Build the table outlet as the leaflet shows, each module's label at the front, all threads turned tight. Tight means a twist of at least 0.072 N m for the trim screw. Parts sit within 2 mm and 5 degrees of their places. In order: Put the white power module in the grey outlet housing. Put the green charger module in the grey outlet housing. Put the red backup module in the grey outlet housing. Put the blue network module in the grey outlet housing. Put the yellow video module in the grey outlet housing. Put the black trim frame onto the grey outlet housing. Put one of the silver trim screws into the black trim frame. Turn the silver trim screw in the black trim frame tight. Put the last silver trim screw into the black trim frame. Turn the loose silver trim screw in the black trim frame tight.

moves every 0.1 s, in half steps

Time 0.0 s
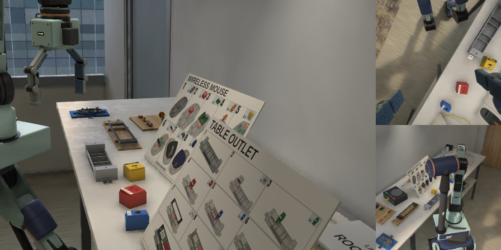C516 R428561509499600500544500590138e367482570

hold
hold
R500502500e500494500
Re502486499
Re501480498
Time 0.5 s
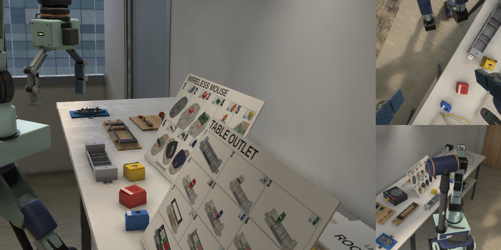C516 R428561509499600500544500590138e367481570

Re501474498
Re503470497
Re503466497
Re505464495
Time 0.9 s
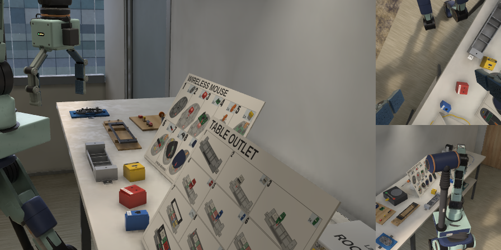C516 R428561509499600500544500590138e368475569

Re505460495
Re507460494
Re507460494
Re509462494
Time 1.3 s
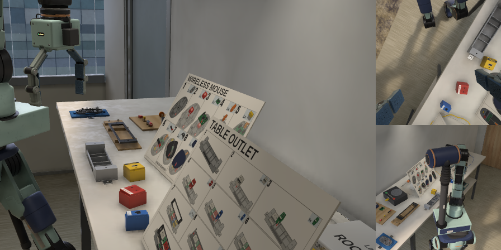C516 R428561509499600500544500590138e369466568

Re509462494
Re508464492
Re506468492
Re507474494
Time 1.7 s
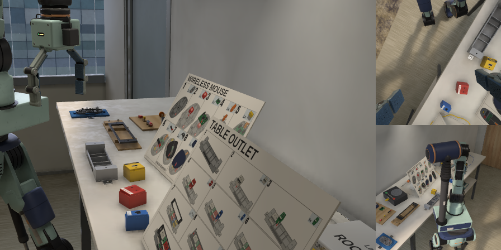C516 R428561509499600500544500590138e371459566

R498498501e505478497
Re503484497
R500498500
hold
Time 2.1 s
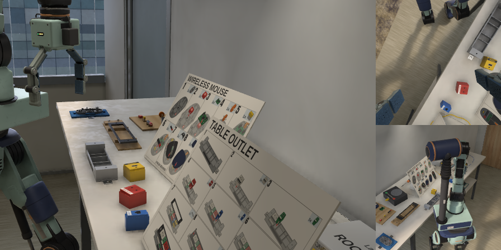C516 R428561509500600500544500590138e372455565

hold
hold
E500496
E500476
E500446
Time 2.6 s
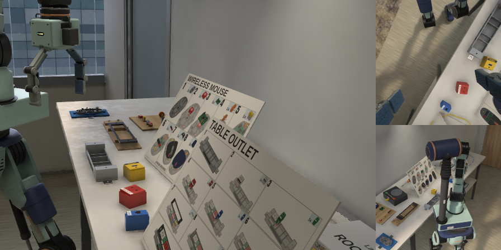C516 R428561509500600500544500590138e372455565

E500416
E500401
E500407
E500432
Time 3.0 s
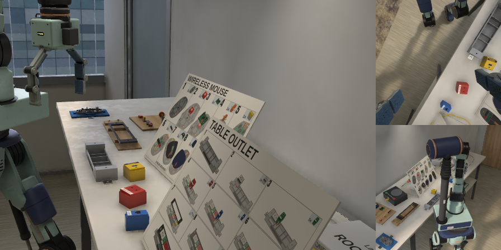C516 R428561509500600500544500590138e372455565

hold
hold
hold
hold
hold
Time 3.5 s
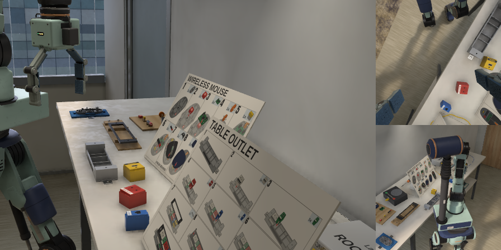C516 R428561509500600500544500590138e372455565

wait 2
E496510
E486535
E472568
E461597
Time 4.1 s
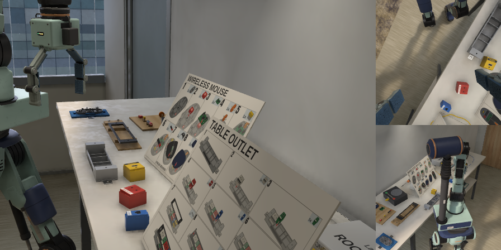C516 R428561509500600500544500590138e372455565

E455610
E458604
E468578
hold
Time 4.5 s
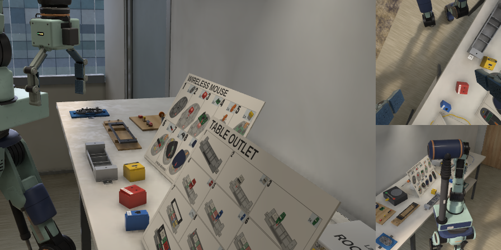C516 R428561509500600500544500590138e372455565

hold
hold
hold
hold
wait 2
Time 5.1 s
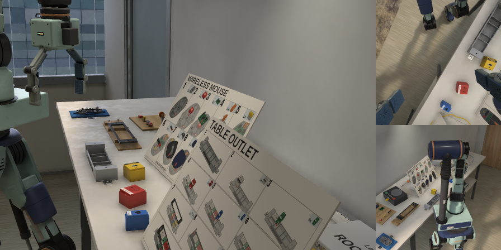C516 R428561509500600500544500590138e372455565

B501499501
B502496506
B505492514
B508488522
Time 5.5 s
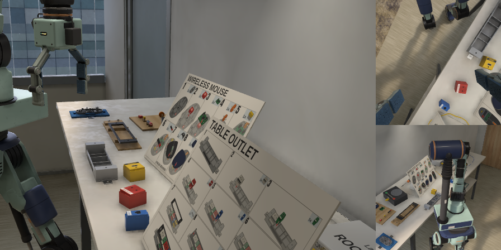C516 R430561508500600500542500591138e372455564

B512483529
B514479535
B517475541
B519472548
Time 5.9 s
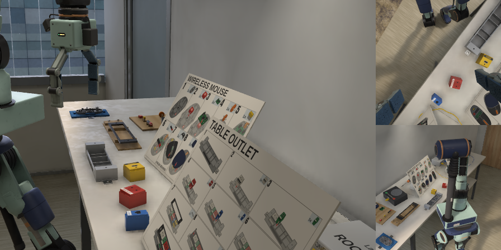C516 R439561506500600500533500594138e376455556

B521470552
B523468556
B525466560
B526465562
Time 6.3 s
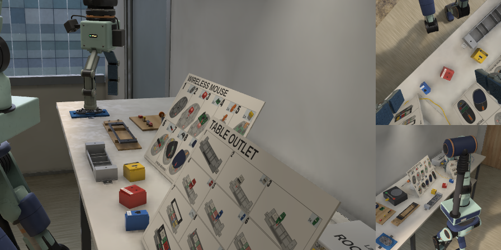C516 R456561506500600500514500599138e383455544

B526464563
B526464563
B526464563
B525465561
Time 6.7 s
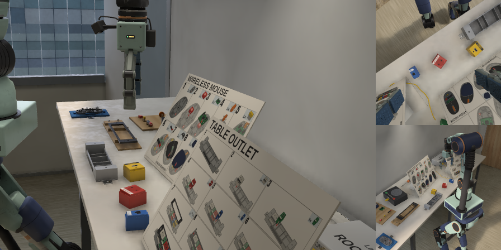C516 R473561508499600500495500600138e394455532

B524467558
B523468556
B521470552
B518474546
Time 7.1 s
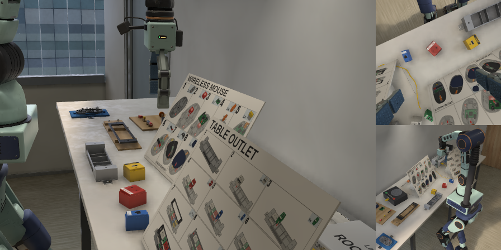C516 R486561513499600500479500598138e406455523

B516477540
B513480534
B511484527
B508488520
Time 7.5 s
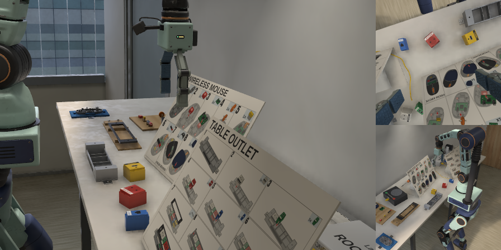C516 R494561516499600500469500595138e413455519

B505493513
hold
hold
hold
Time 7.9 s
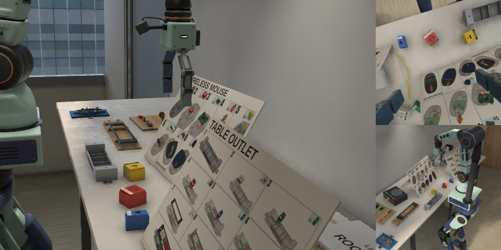C516 R495561518500600500468500595138e415455518

hold
hold
R521488483500504500460
R547476463500508500460
R571466445500512500460
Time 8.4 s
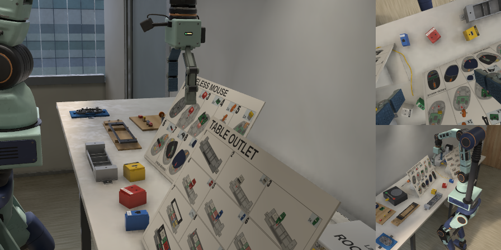C516 R500558514500600500471500596132e418456517

R582460435500514500460
R587456432500516500460
R592456429499516498466
R593470432499516498500
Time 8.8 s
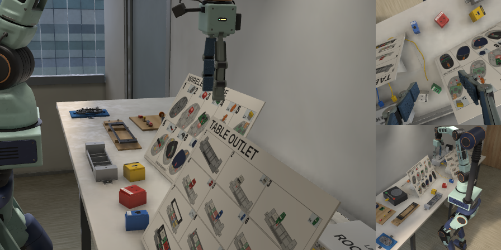C516 R518549499499600500482500598077e434462514

R592490434499518498500
R590532443498518499500
R582570458498518499500
R570594471499518498500
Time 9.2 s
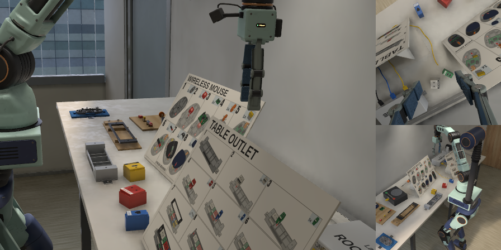C516 R537554487499600500495500600073e453476509

R562602477499516498500
R557606480499514498500
R559610481499516498500
R559610481499516496500
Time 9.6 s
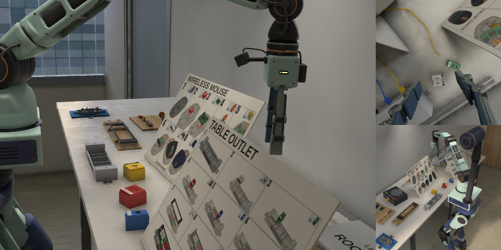C516 R550577483499600500507500600073e468492505

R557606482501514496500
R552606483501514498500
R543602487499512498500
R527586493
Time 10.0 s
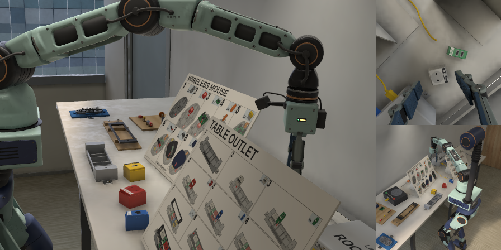C516 R561599479499600500518500598073e478514502

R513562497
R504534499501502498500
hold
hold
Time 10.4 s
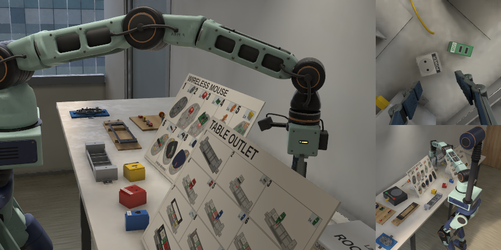C516 R562608478500600500519500598073e480519501

hold
R479500501
R457500497
R449496497
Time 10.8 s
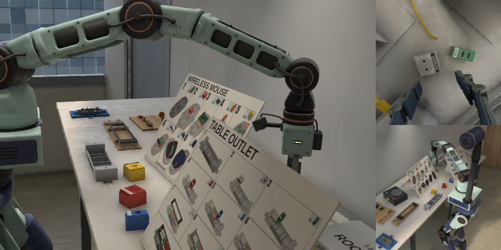C516 R558608478500600500519500598073e478512502

R457498497
R475498500
hold
R500500500
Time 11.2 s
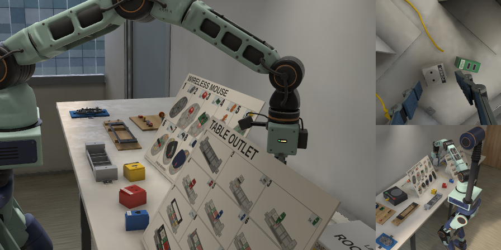C516 R552607478500600500519500598073e474504502

hold
hold
hold
R500516500
